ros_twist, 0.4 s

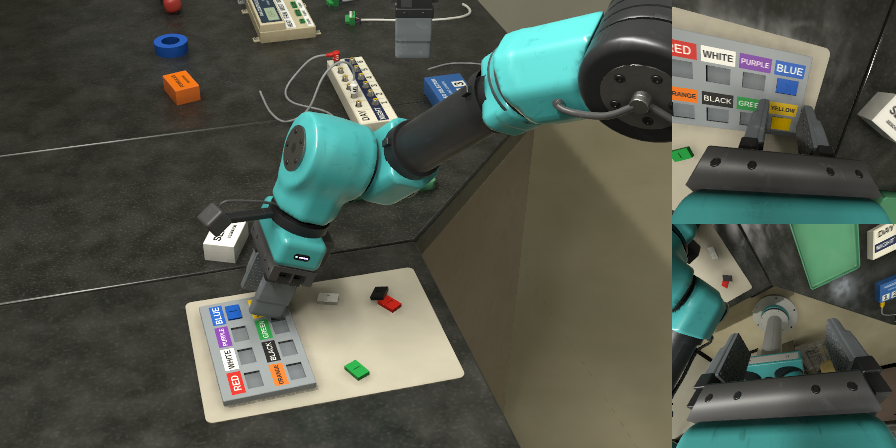R 595 -219 1134, 0 0 -100, 0 -100 0, 94. L 762 -29 890, 40 13 -91, 31 -95 0, 36. Camera 627 872 1622, 5 -82 -57, -100 -4 -2

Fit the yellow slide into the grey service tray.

right_twist: {linear: {x: 0.000, y: 0.000, z: 0.000}, angular: {x: 0.00, y: 0.00, z: 0.00}}
right_gripper: {position: 0.094}
left_twist: {linear: {x: -0.012, y: -0.002, z: 0.029}, angular: {x: 0.01, y: 0.03, z: -0.08}}
left_gripper: {position: 0.036}
